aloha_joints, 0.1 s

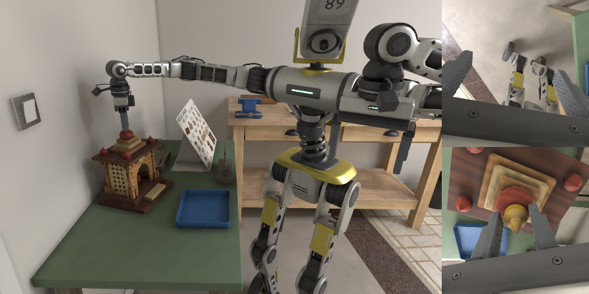R joints 104 68 -101 65 -86 95 26, 460 -526 298, -1 0 -100, -48 -88 1, 34. L joints 114 65 -87 111 -71 109 -118, 370 290 404, 0 0 -100, 22 -97 0, 102. Torso joints 462. Base. Camera 903 444 633, -64 -66 -39, -71 70 0
[1.990, 1.136, -1.527, 1.941, -1.237, 1.898, -2.052, 0.93, 1.816, 1.186, -1.758, 1.141, -1.507, 1.658, 0.451, 0.31, 0.462, 0.000, 0.000, 0.000]

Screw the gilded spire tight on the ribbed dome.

[1.990, 1.136, -1.527, 1.940, -1.237, 1.898, -2.052, 0.93, 1.799, 1.194, -1.730, 1.151, -1.518, 1.657, -0.067, 0.31, 0.462, 0.000, 0.000, 0.000]
